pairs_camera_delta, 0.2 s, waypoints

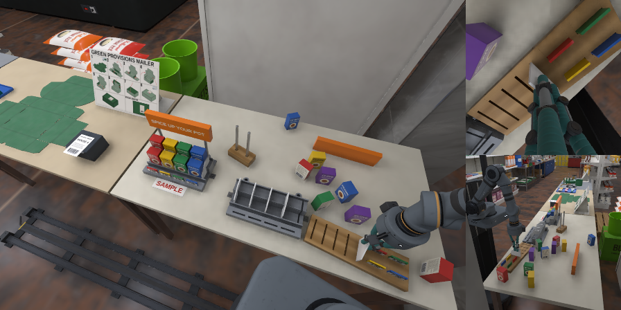R 454 295 697, 0 59 81, 88 38 -28, 9. Base. Camera 817, 0 -59 -81

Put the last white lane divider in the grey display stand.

position x=-1 y=-15 z=-17 rotation rx=+0.1 ry=+0.0 rz=+0.0 grip=-2
